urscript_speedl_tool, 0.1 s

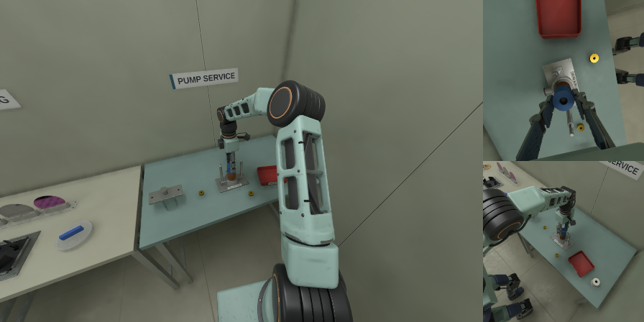R -53 564 604, 1 100 0, 37 -1 -93, 44. Base. Camera 691, 0 66 75, 100 0 0

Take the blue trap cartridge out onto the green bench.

speedl(in_tool([0.000, 0.001, -0.025, 0.00, 0.00, 0.00]), a=5)
rq_move(184)
set_base([0.000, 0.000, 0.00])
